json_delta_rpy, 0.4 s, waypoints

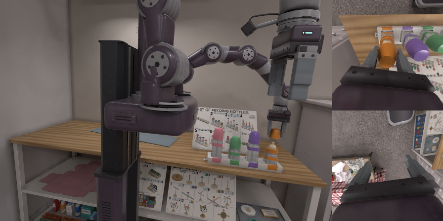R 332 -247 440, 0 0 -100, 0 100 0, 94. L 563 331 201, 1 7 -100, -98 21 1, 51. Base. Camera 154 -670 455, -17 97 -17, 98 18 5

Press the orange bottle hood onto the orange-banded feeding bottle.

{"right": {"position": {"x": -0.4, "y": 0.2, "z": 0.1}, "rotation": {"roll": -0.1, "pitch": 0.0, "yaw": 0.0}}, "left": {"position": {"x": 2.1, "y": 4.5, "z": -42.3}, "rotation": {"roll": 0.3, "pitch": -0.6, "yaw": 0.5}, "grip": 0.44}, "base": {"forward": 0.2, "left": 0.1, "turn_left": 0.0}}
